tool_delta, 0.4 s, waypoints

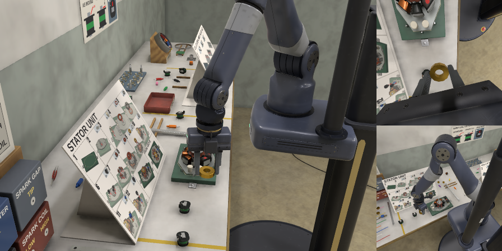R 61 577 862, -1 100 0, 99 0 10, 43. Base. Camera 1483, 1 46 89, 100 -2 0

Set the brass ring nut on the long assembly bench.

R440501547500499500495 B500500500
